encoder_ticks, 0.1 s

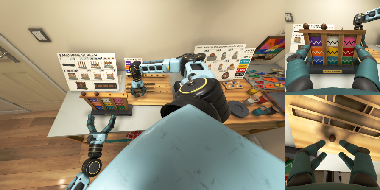R joints 43 67 -64 94 -98 80 -33, 403 -354 59, -17 11 -98, -56 -83 0, 33, tips 18 -25 131, 19 24 131, -19 25 131, -19 -25 131. L joints 20 37 -80 106 77 32 43, 398 -54 149, 65 -75 9, -75 -66 0, 110, tips 19 63 131, 19 -63 131, -19 -63 131, -19 63 131. Torso joints 771. Base. Head -49 55. Camera 100 -55 660, 38 -43 -82, -75 -66 0
2534,2811,1321,3118,928,2953,1675,33,18,-25,131,19,24,131,-19,25,131,-19,-25,131,2278,2473,1139,3249,2924,2409,2533,110,19,63,131,19,-63,131,-19,-63,131,-19,63,131,771,0,0,2048,1496,2678

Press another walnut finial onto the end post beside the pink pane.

2517,2795,1311,3100,914,2926,1675,33,18,-24,131,19,25,131,-19,25,131,-19,-25,132,2278,2473,1139,3249,2924,2409,2533,110,19,63,131,19,-63,131,-19,-63,131,-19,63,131,771,0,0,2048,1496,2677
